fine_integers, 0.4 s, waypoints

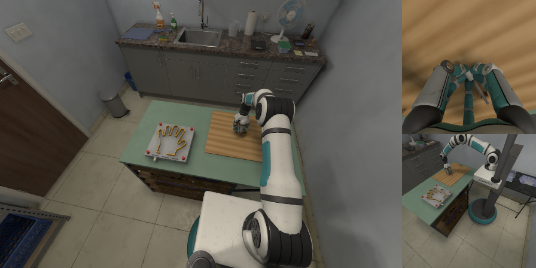R 679 64 867, -20 0 -98, 97 13 -20, 18, tips 0 -15 145, 13 -2 145, 11 11 143, -12 16 143, -13 -2 146. Base. Head 12 54. Camera 15 202 1700, 57 12 -81, 20 -98 0
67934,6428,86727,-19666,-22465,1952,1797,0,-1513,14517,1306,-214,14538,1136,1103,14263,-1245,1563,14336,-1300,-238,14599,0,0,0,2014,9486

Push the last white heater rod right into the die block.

67207,7048,90695,-19669,-22464,1950,344,0,-151,13695,-694,-213,13338,-66,508,13563,-331,429,13535,901,-138,13199,1,1,0,2020,9488
